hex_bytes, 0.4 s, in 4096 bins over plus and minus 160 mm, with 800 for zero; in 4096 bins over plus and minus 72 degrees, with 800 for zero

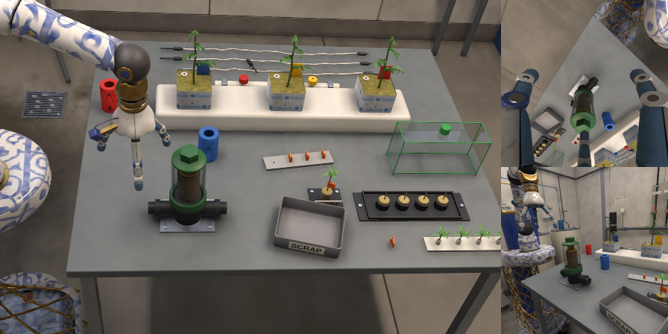R -159 1023 1002, 0 100 0, -19 0 98, 142, tips 0 -82 147, 71 41 147, -71 41 147. Base. Camera 1326, 6 72 69, 100 -9 0

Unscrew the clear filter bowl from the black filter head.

77384C80A8007FFA8613080087D8007987C58008687C5800800800800
